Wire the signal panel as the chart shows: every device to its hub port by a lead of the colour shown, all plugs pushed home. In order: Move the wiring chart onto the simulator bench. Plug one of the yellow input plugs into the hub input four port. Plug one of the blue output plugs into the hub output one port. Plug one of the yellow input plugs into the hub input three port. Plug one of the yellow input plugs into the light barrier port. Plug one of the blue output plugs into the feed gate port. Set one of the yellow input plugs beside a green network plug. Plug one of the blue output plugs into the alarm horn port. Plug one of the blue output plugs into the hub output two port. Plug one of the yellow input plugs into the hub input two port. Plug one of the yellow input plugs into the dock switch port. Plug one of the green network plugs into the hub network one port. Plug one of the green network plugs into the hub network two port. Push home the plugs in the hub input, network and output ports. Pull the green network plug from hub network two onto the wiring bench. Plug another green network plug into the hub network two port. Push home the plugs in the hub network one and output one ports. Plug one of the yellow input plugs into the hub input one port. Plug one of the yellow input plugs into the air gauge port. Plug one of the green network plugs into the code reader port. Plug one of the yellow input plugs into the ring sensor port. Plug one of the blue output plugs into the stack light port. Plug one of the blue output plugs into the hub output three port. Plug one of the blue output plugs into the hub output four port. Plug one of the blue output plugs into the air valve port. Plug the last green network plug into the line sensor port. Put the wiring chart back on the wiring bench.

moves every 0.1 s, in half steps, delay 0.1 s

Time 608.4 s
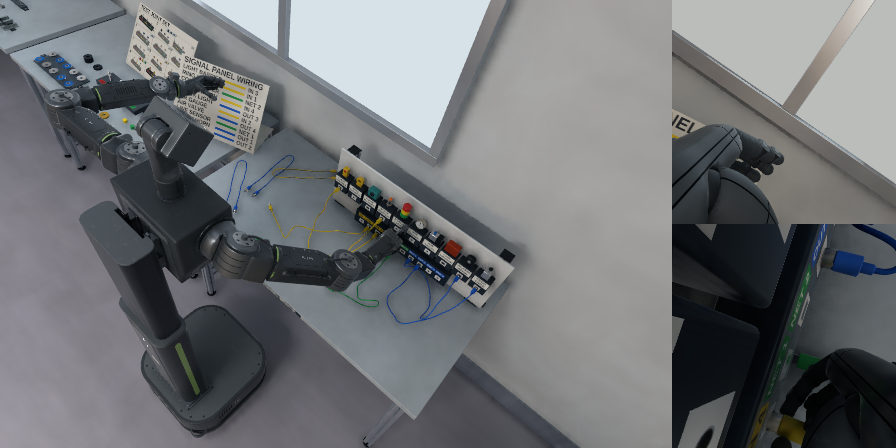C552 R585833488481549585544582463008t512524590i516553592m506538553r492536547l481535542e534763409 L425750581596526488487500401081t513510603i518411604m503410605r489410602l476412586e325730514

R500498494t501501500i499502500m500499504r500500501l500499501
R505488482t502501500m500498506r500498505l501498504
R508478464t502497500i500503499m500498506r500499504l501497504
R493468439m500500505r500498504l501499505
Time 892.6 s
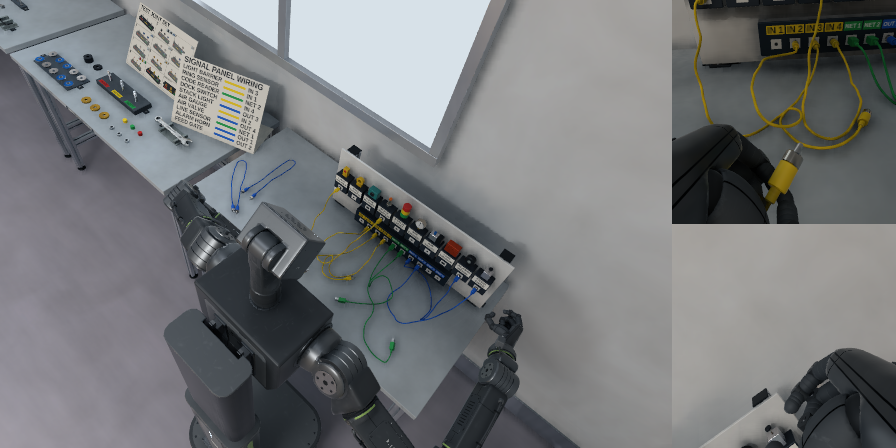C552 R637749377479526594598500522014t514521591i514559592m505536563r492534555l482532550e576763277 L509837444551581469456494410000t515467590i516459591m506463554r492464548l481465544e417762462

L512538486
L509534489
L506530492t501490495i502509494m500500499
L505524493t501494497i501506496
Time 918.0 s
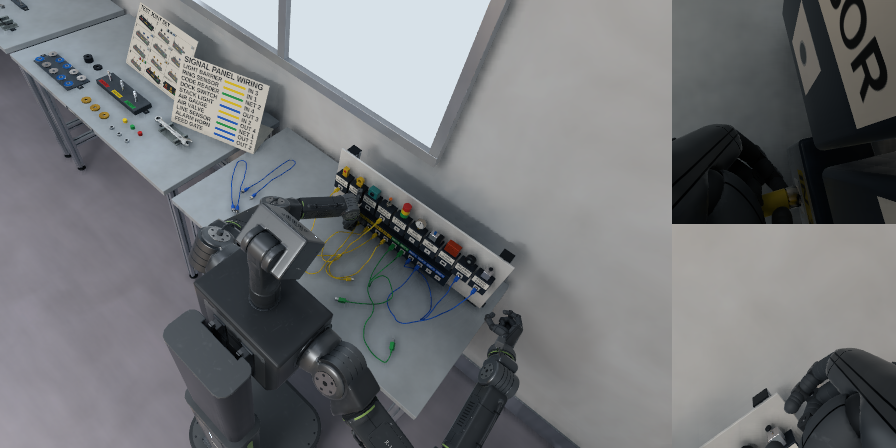C552 R636749377479526594598500522014t514521591i514559592m505536563r492534555l482532550e576763277 L566833506577563507560430462000t510469589i515451594m505462552r492463547l482465543e483767459

L507492507t506484491i505521485m500500501
L505494506500500500500t505493496i502511491m500499503r500502503l501501503
L504496504t504503501i500499497m500501508r500502506l501502506
L501496501t504507502i500495498m500501506r500502507l500501504
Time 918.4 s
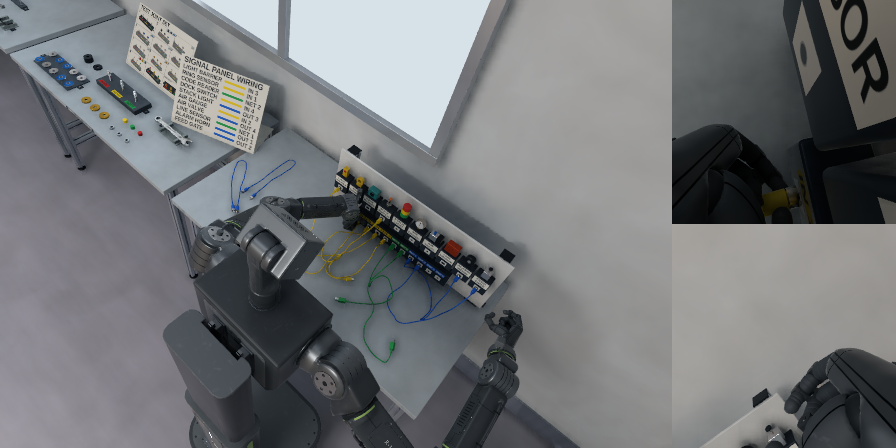C552 R636749377479526594598500522014t514521591i514559592m505536563r492534555l482532550e576763277 L566833506577563507560430463002t511470589i515449593m505461553r492465549l482466544e483767459

L500498500t503508501i500495498m500501506r500501505l500501503
L497504494m500500504r500501503l500500502
Lt501503500m500499505
Lt501501501i500501500m500500505
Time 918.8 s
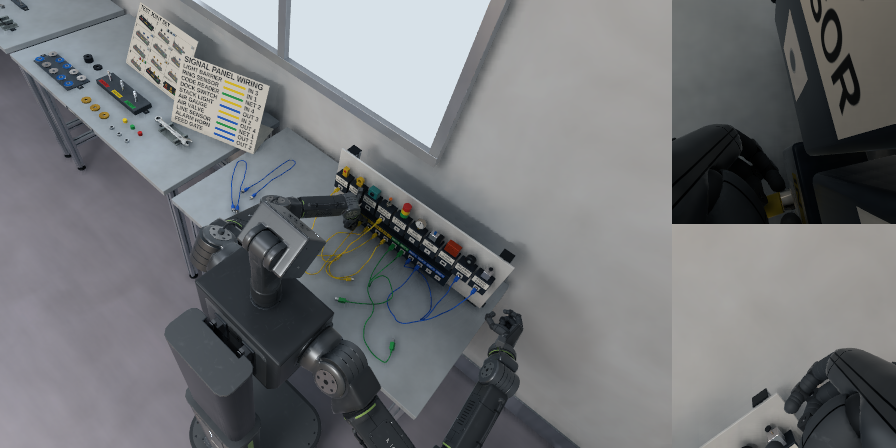C552 R637749377479526594598500522014t514521591i514559592m505536563r492534555l482532550e576763277 L566833507577563507560430462011t514477590i515444591m505463559r492466555l482467549e483767460

Li500501500m500500506l500500501
L494500497t500499500m500500506
L485488498m500500506e479494516
L469476496t499502500i499497500e453490529
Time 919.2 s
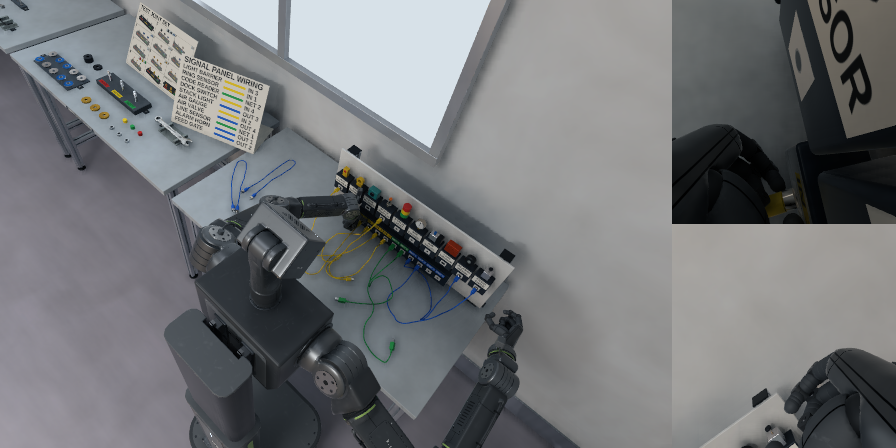C552 R637749377479526594598500522014t514521591i514559592m505536563r492534555l482532550e576763277 L566832506577563507561430462010t515477591i515445591m506464563r492467555l482467550e483767460

L447466480
L428462460i500498500m499500499
L426466448m500500496
L436472447m500501498
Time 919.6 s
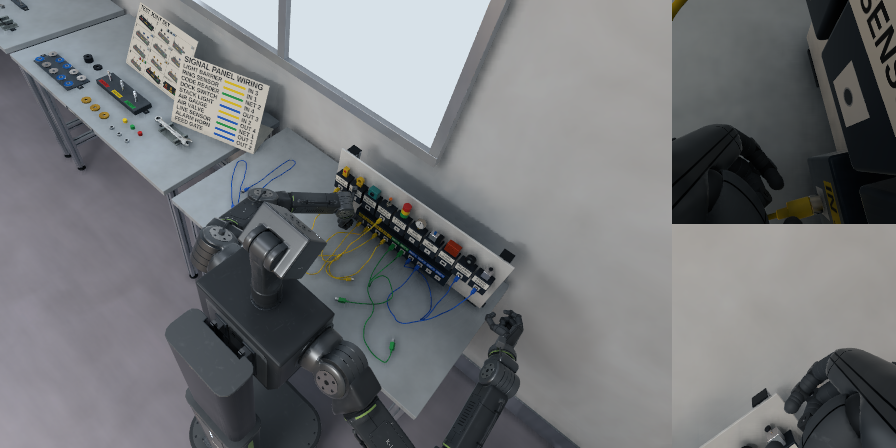C552 R637749377479526594598500522014t514521591i514559592m505536563r492534555l482532550e576763277 L559828503577563508561430462014t514479591i514442591m505463566r492467555l482467550e473766465

L458482463m500500498
Lm500500498
hold
hold
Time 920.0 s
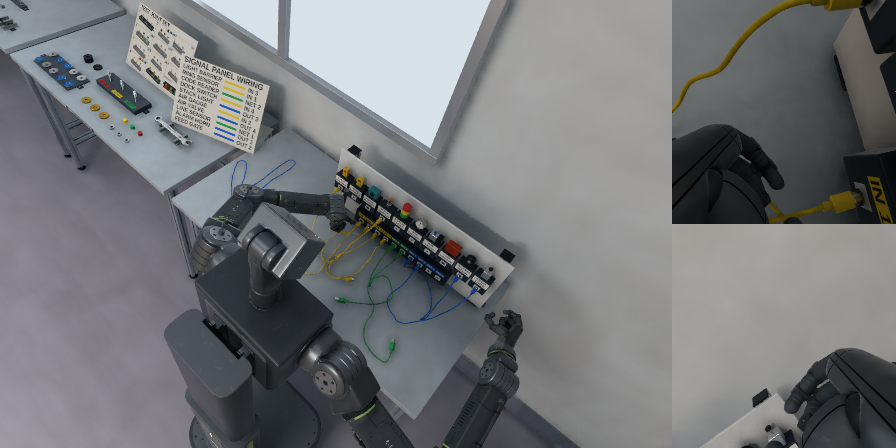C552 R637749377479526594598500522014t514521591i514559592m505536563r492534555l482532550e576763277 L552825498577563507561430462014t514479591i514442591m505463563r492467555l482467550e462766468

hold
L496498498
L499500501t500497500i500503500
L513510518506506495500t501495498i501505498
L531522534510510491500t500498500i500502500
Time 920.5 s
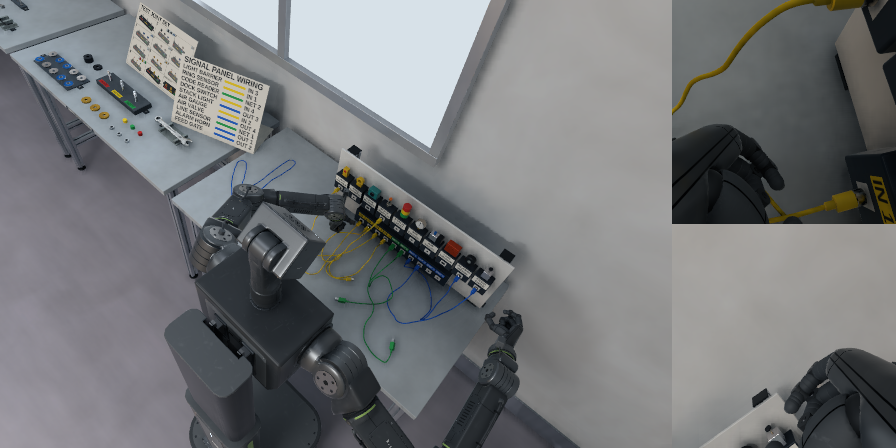C552 R637749377479526594598500522014t514521591i514559592m505536563r492534555l482532550e576763277 L552825498577563507560430462012t514478591i514443591m505463562r492467555l482467550e462766468

L543530542513512488500t501495498i501505498m500500499r500500499l500500499
L548532541512510489500t501489496i502510496m500500497r500500498l500500498
L544530528509508492500t500500499i500501500m500500501r500499500l501500500
L539526516t500505502i499495503r500500501l500500501
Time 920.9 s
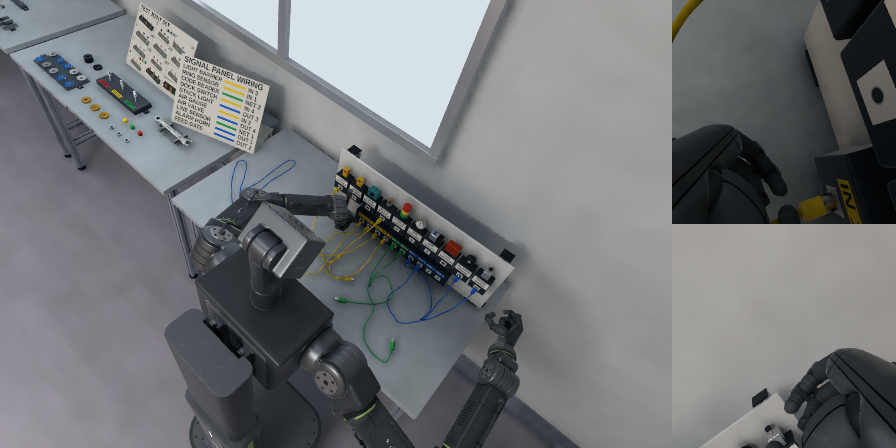C552 R637749377479526594598500522014t514521591i514559592m505536563r492534555l482532550e576763277 L559830504581558506554429455000t515470588i516452588m505463560r492467554l482467549e467768466

L529520506i498493503m500500502
L521516502
L513510499
hold
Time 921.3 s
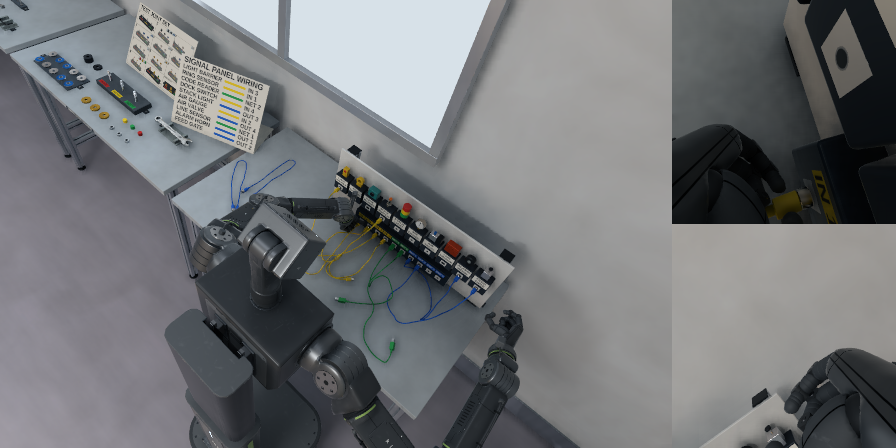C552 R637749377479526594598500522014t514521591i514559592m505536563r492534555l482532550e576763277 L564833505582557505553429453010t515476590i514445591m505464563r492467555l482467550e474770463

hold
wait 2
L500498500
Lt499497500i500503500
Lt500495500i501505500
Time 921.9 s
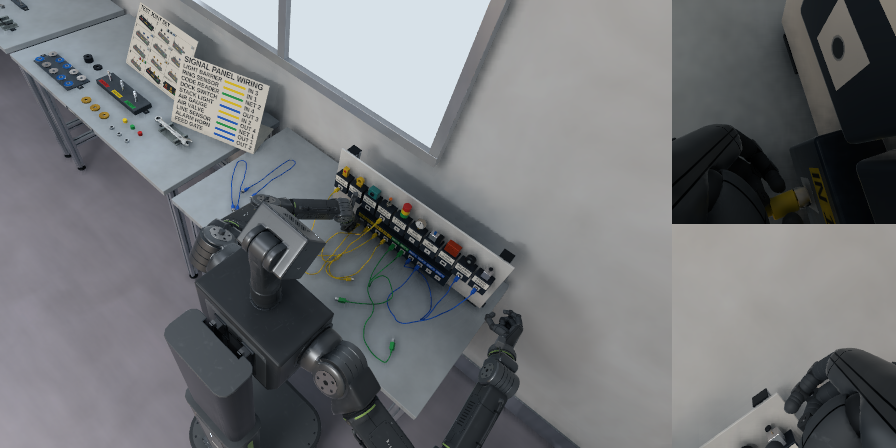C552 R637749377479526594598500522014t514521591i514559592m505536563r492534555l482532550e576763277 L565834505582557506553429453010t515477591i514445591m505464562r492467555l482467550e476770462

hold
Li500505500
Lt500503500i500503500
Lt500499498i500504498
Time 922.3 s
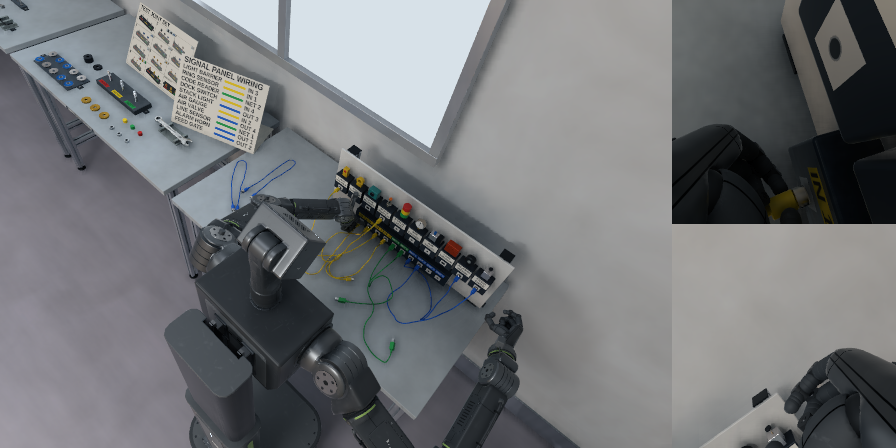C552 R637749377479526594598500522014t514521591i514559592m505536563r492534555l482532550e576763277 L565834505582557506553429453004t515473591i515449592m505463562r492467555l482467550e476770462

Lt501493497i502508496m500500498r500500498l501500498
Lt501491496i502509495m500500497
Lt500493498i501507497r500500497
Lt500495498i500506498m500500497l500500498
Lt500497499i500505498r500500498
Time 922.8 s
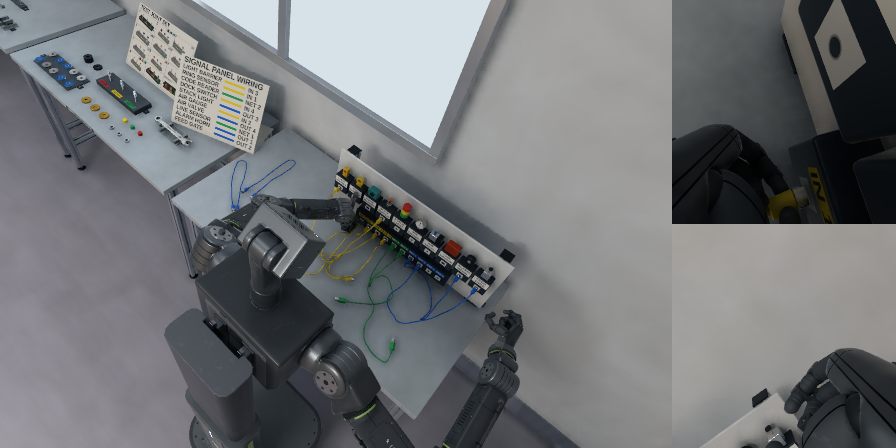C552 R637749377479526594598500522014t514521591i514559592m505536563r492534555l482532550e576763277 L565834505582557506553429453003t515472590i516451591m505464560r492467553l483467548e476770462

Lm500500497r500500498l500500498
Li501505498r500500498l500500498
Lm500500497r500500498
hold
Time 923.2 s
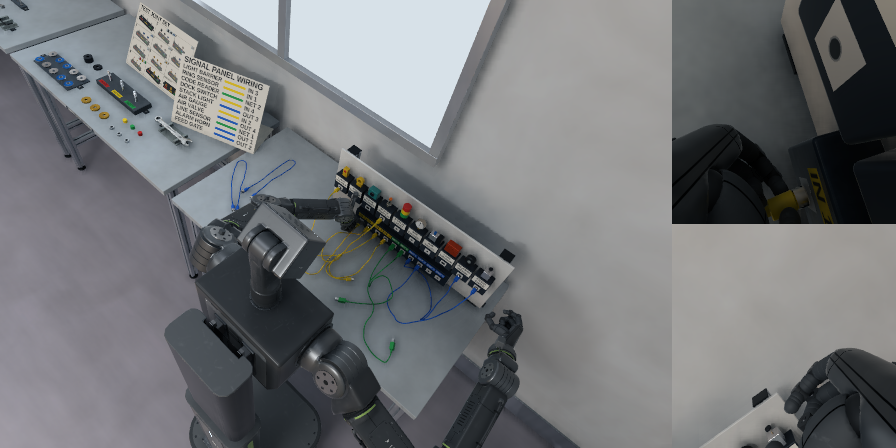C552 R637749377479526594598500522014t514521591i514559592m505536563r492534555l482532550e576763277 L565834505582557506553429453003t515473590i515451592m505463556r492467550l482467546e476770462

Lt501495498r500499498l500499498
Lt501496498m500499499
Lt500495498i501506497m500499499
L499496501496506504500t500494498i501507497r499499499l500499499
L499494501493512507500
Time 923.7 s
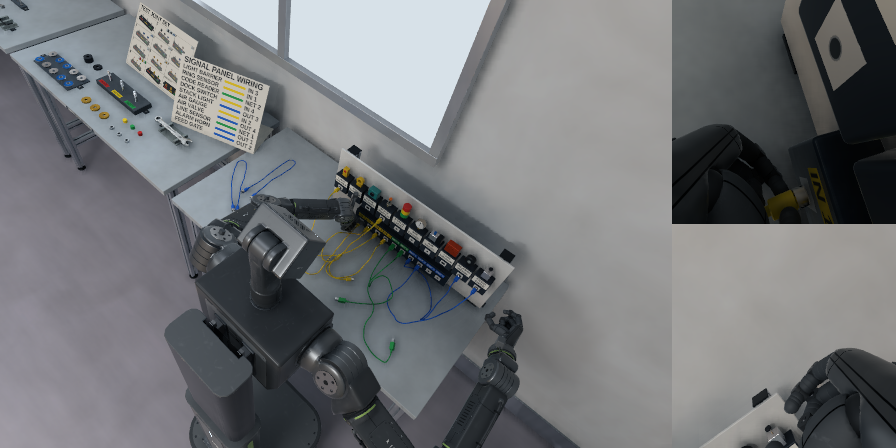C552 R637749377479526594598500522014t514521591i514559592m505536563r492534555l482532550e576763277 L565834505582557506553429453003t515473590i515451592m505463554r492466548l482466543e476770462

L500494503493512507500m500500499
L501496504t501493497i502508496r500499499
L503498506497504503500t501491496i502510495
L505496506t502490495i502511494r500499499
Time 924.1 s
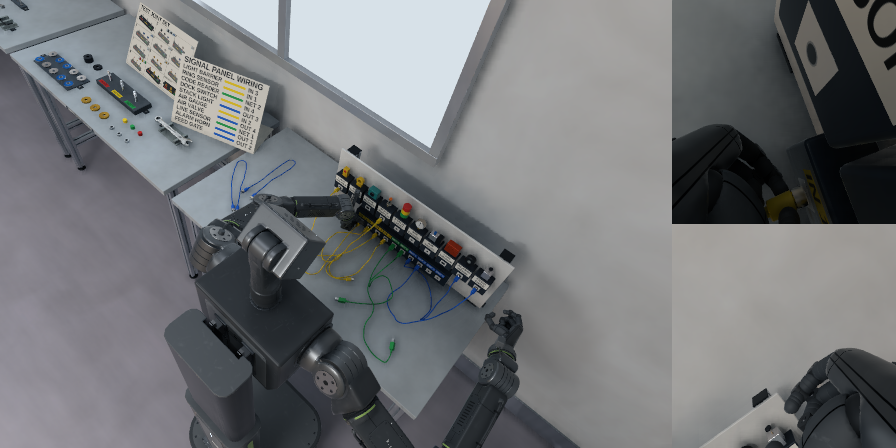C552 R637749377479526594598500522014t514521591i514559592m505536563r492534555l482532550e576763277 L565833505580560499553429453003t514472590i516451592m505462553r491465547l482465543e477769462

L508496509t502488494i502513492
L509496510t503487494i503514492
Li503514491
hold
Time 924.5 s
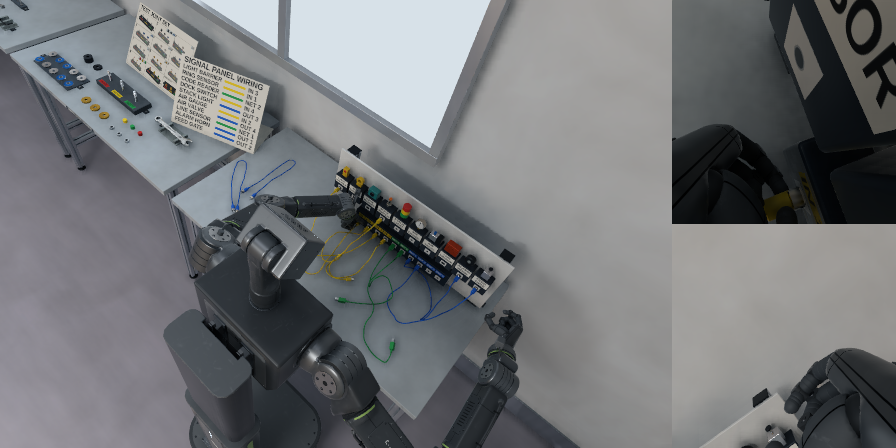C552 R636749377479526594598500522014t514521591i514559592m505536563r492534555l482532550e576763277 L565833506580560499553429453002t513471589i515451591m505462553r491464547l482465543e479768461

L507498507t504487494
hold
hold
hold
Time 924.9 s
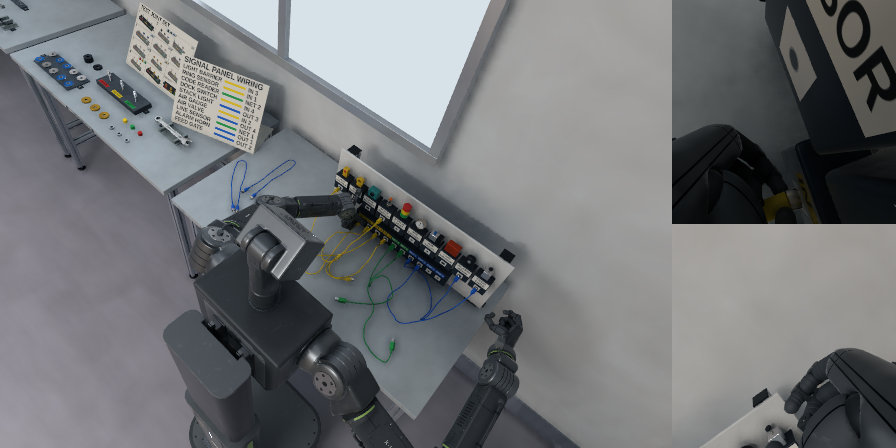C552 R636749377479526594598500522014t514521591i514559592m505536563r492534555l482532550e576763277 L565833506580560499553429453002t512471589i515451591m505462553r491464547l482465543e480768461

L504498504t503490496i502511494
L503498503t501497499i501504499
L501498501t500501500i500499500
L500500500t500501500
L496500498t501502500i500498500
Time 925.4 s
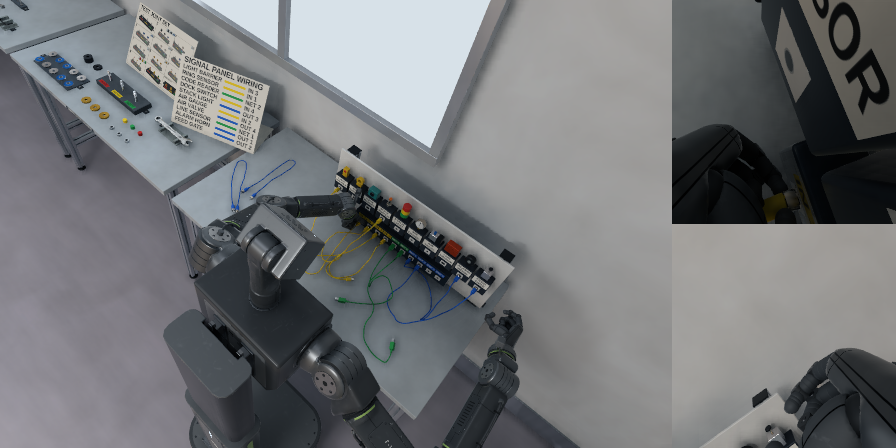C552 R637749377479526594598500522014t514521591i514559592m505536563r492534555l482532550e576763277 L566833507580560499553429453004t512472589i515450592m505462553r491464547l482465543e481768461

Lt500502500i500498500
L493498495t500503500i500498500
L494498497
Lt501501501i500498500m500501503r500501502l500500501
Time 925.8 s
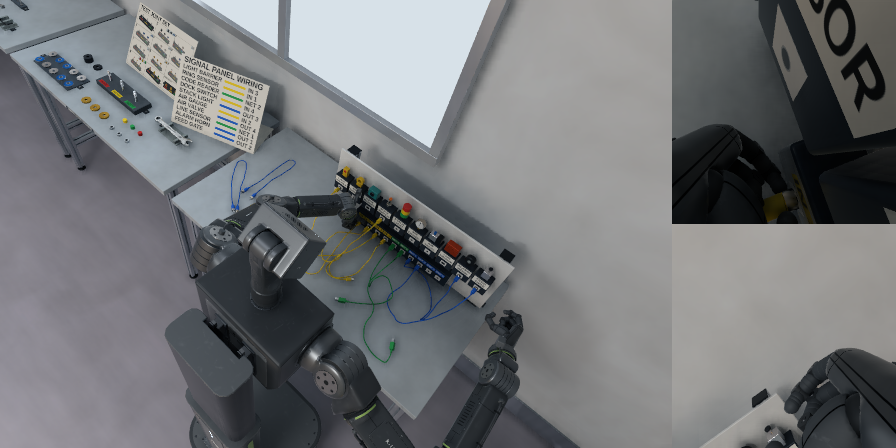C552 R637749377479526594598500522014t514521591i514559592m505536563r492534555l482532550e576763277 L566833507580560499553429453007t512475589i515447592m505462552r491464547l482465543e480768461

L494496500i499498500m500501506r500502505l500502504
L483486502t502500501m500502506r500502504l500501504e482490513
L465472500t501503500i499497500r500502503l500501502
L444464483t501503500i500497500m500499505r500500504l501501503
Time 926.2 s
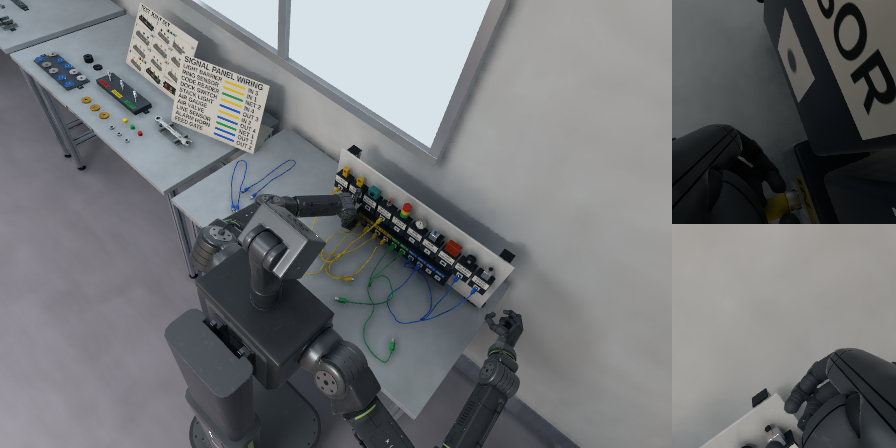C552 R637749377479526594598500522014t514521591i514559592m505536563r492534555l482532550e576763277 L565833506580560499553429453009t513476590i514445592m505464558r492466551l481466546e479768462

L427464461
L427468450l501500503
L436474450m500500501
L456484464r500500501l500500501
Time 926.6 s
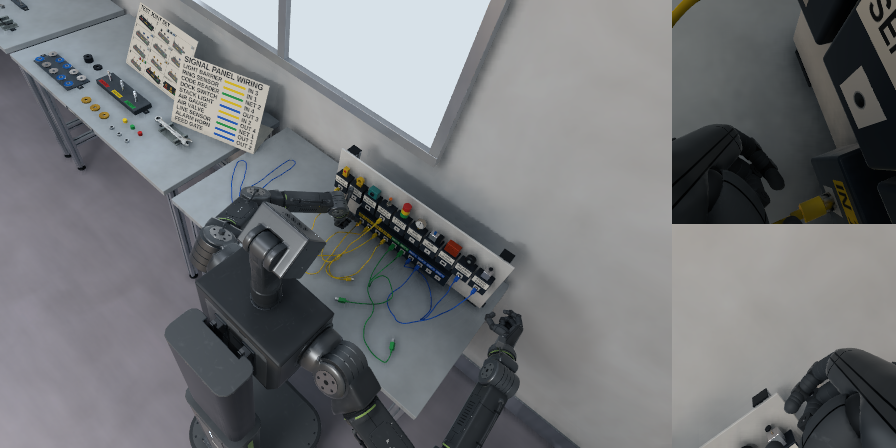C552 R637749377479526594598500522014t514521591i514559592m505536563r492534555l482532550e576763277 L556828503580560499553429453014t514479590i514442592m505463562r492466554l482467549e465767467

hold
hold
hold
hold
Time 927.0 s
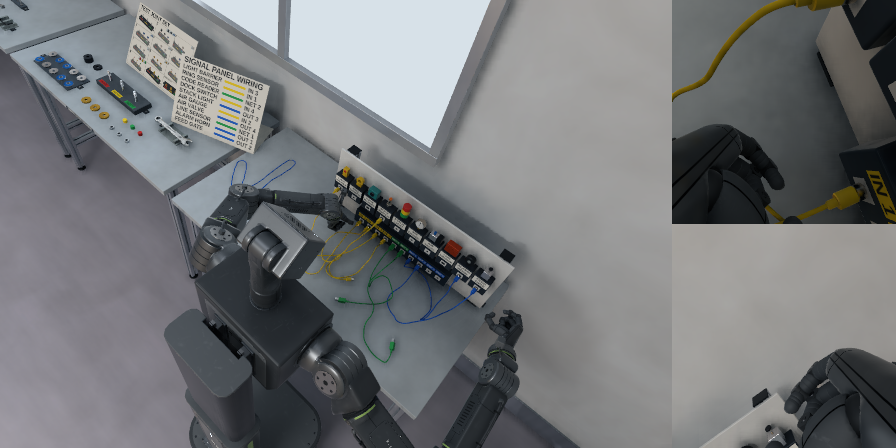C552 R637749377479526594598500522014t514521591i514559592m505536563r492534555l482532550e576763277 L551826498580560499553429453014t514479590i514442592m505463563r492466555l482467550e458766468

hold
L497458500e497478511
L497418500
L499384501
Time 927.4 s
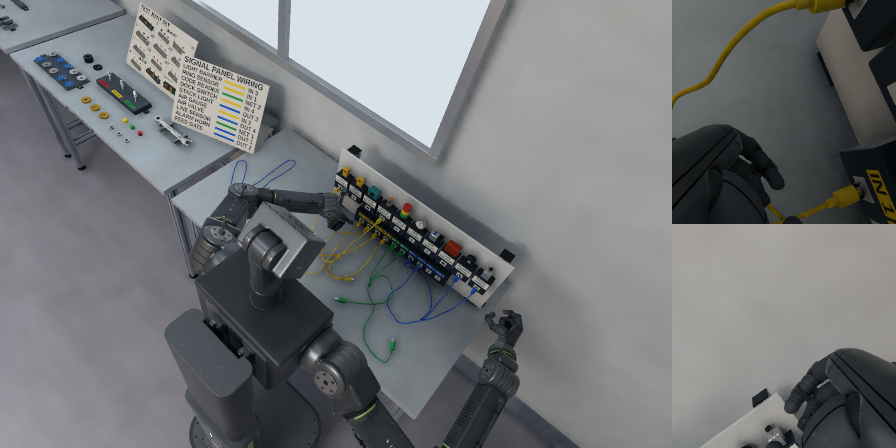C552 R637749377479526594598500522014t514521591i514559592m505536563r492534555l482532550e576763277 L551824498580560499553429453014t514479590i514442592m505463563r492466555l482467550e458766469

L499370499
L499364499
L499370499e496446520
L499406499
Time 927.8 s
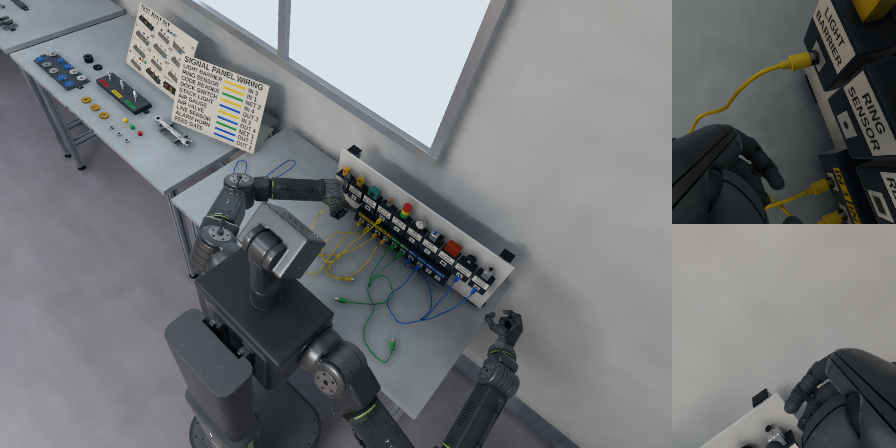C552 R637749377479526594598500522014t514521591i514559592m505536563r492534555l482532550e576763277 L551805498580560499553429453014t514479590i514442592m505463563r492466555l482467550e456759472

hold
L499480499
hold
hold
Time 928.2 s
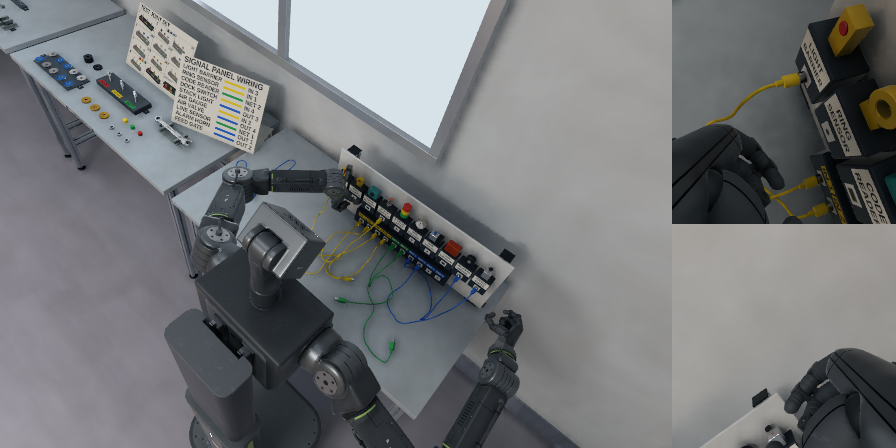C552 R637749377479526594598500522014t514521591i514559592m505536563r492534555l482532550e576763277 L551796498580560499553429453014t514479590i514442592m505463563r492466555l482467550e455754474

hold
hold
B500494500
B500485500
B500473500
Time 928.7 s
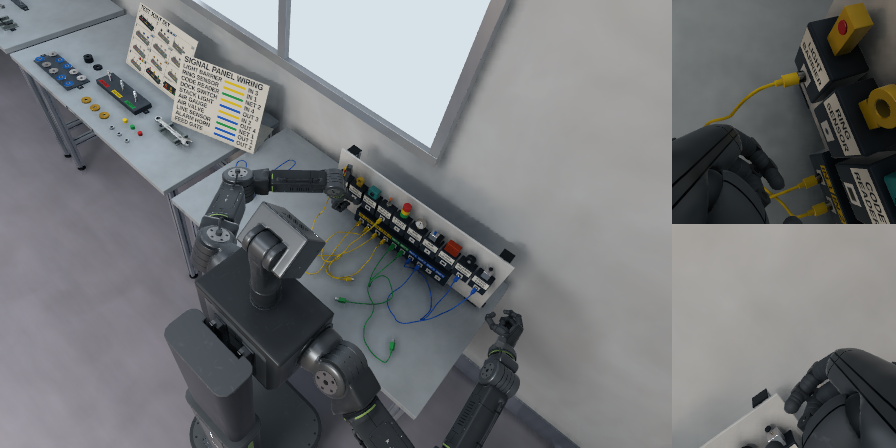C552 R637749377479526594598500522014t514521591i514559592m505536563r492534555l482532550e576763277 L552796498580560498553429453014t514479590i514442592m505463563r492466555l482467550e456754473

B501462500
B501453500
B501446500
B500441500
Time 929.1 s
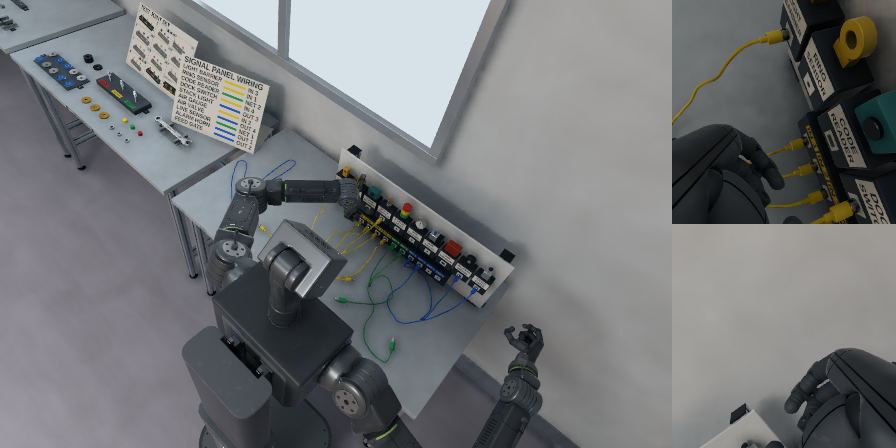C552 R650749366479526594598500522014t514521591i514559592m505536563r492534555l482532550e587763267 L565796487580560499553429453014t514479590i514442592m505463563r492466555l482467550e467754464

B500437501
B500437501
B501439500
B501443500
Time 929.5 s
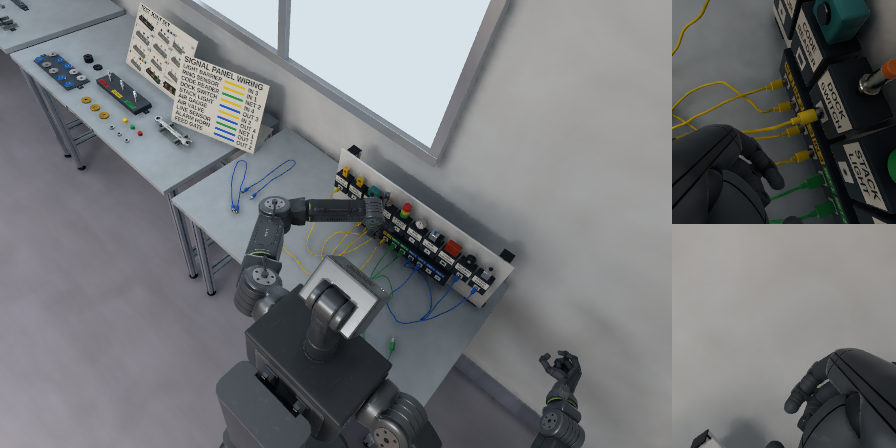C552 R669749348479526594598500522014t514521591i514559592m505536563r492534555l482532550e606763251 L583796469580560499553429453014t514479590i514442592m505463563r492466555l482467550e485754447

B501448500
B500456500
B500466500
B500477500
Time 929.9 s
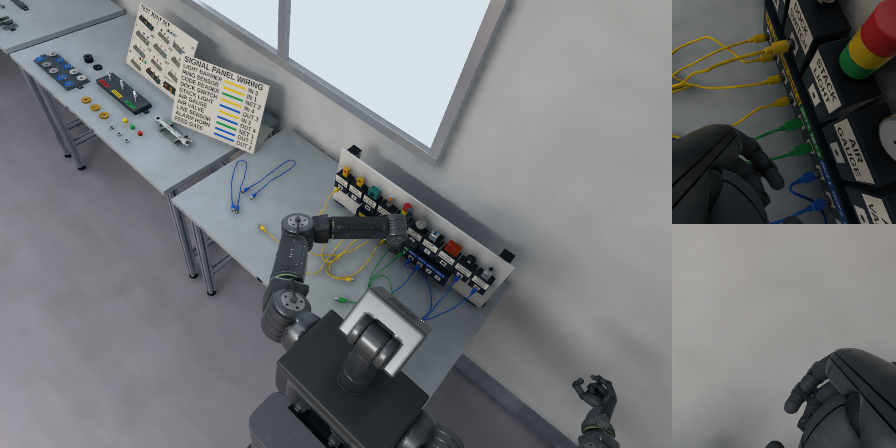C552 R685750335479526594598500522014t514521591i514559592m505536563r492534555l482532550e622763236 L599796456580561499553429453014t514479590i514442592m505463563r492466555l482467550e501754432

B500488500
hold
hold
hold
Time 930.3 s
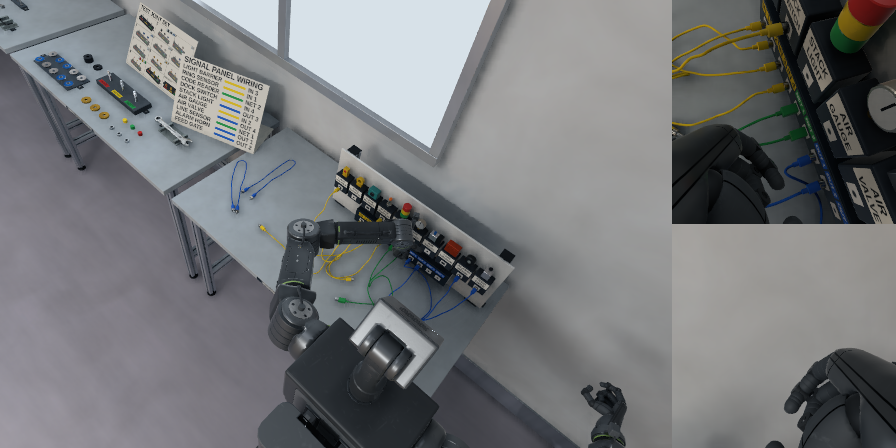C552 R687749332479526594598500522014t514521591i514559592m505536563r492534555l482532550e627763232 L602796453580560499553429453014t514479590i514442592m505463563r492466555l482467550e505754428

hold
hold
hold
hold
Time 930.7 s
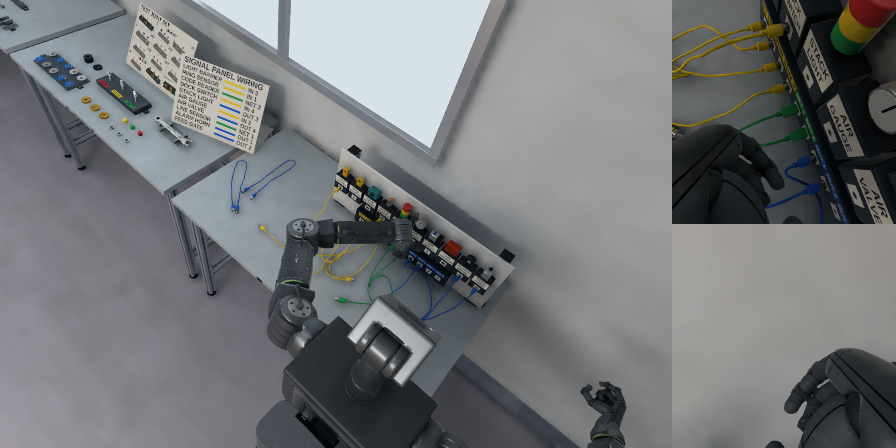C552 R687749332479526594598500522014t514521591i514559592m505536563r492534555l482532550e626763232 L602796453580560499553429453014t514479590i514442592m505463563r492466555l482467550e506754428

hold
L461514492510510508500
L426530483518520514500
L395544479526530520500
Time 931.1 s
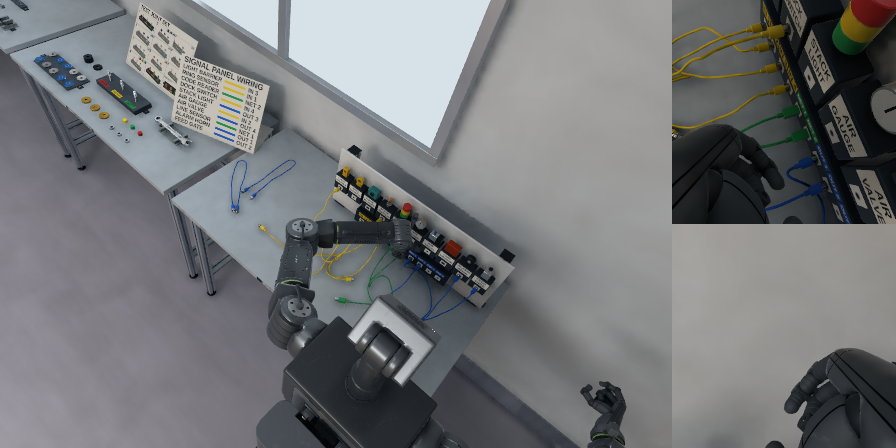C552 R687749332479526594598500522014t514521591i514559592m505536563r492534555l482532550e626763232 L600797453579562498553431451014t514479590i514442592m505463563r492466555l482467550e505754428

L381550478530534521500
L375552486533536522500
L373554493533536522500
L374554501534536520500
